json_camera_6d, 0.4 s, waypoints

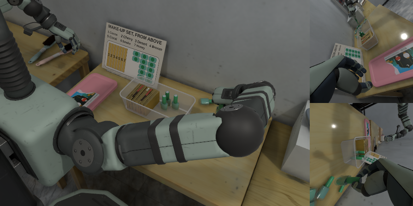R 224 3 917, 20 23 95, -93 -25 25, 3, tips 14 28 104, 13 51 105, 5 37 57, -8 34 51. L -339 -205 1080, 2 70 71, -99 -8 10, 23, tips 12 -22 104, 18 -57 105, 4 -57 106, -11 -57 102. Base. Camera 795, -1 -70 -71
{"right": {"position": [0.224, 0.003, 0.917], "rotation": [-0.299, 0.940, -0.165, -0.934, -0.252, 0.254], "gripper": 0.003, "thumb": [0.014, 0.028, 0.104], "index": [0.013, 0.051, 0.105], "middle": [0.005, 0.037, 0.057], "ring": [-0.008, 0.034, 0.051]}, "left": {"position": [-0.339, -0.205, 1.080], "rotation": [-0.122, 0.710, -0.693, -0.992, -0.076, 0.097], "gripper": 0.023, "thumb": [0.012, -0.022, 0.104], "index": [0.018, -0.057, 0.105], "middle": [0.004, -0.057, 0.106], "ring": [-0.011, -0.057, 0.102]}, "base": [0.000, 0.000, 0.000]}

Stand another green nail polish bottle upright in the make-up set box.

{"right": {"position": [0.157, -0.040, 0.924], "rotation": [-0.410, 0.844, -0.345, -0.900, -0.314, 0.302], "gripper": 0.000, "thumb": [0.014, 0.040, 0.099], "index": [0.015, 0.039, 0.100], "middle": [0.005, 0.037, 0.054], "ring": [-0.008, 0.035, 0.048]}, "left": {"position": [-0.339, -0.205, 1.080], "rotation": [-0.122, 0.710, -0.694, -0.992, -0.075, 0.098], "gripper": 0.023, "thumb": [0.013, -0.021, 0.104], "index": [0.018, -0.057, 0.105], "middle": [0.004, -0.057, 0.106], "ring": [-0.011, -0.056, 0.102]}, "base": [0.000, 0.000, 0.000]}
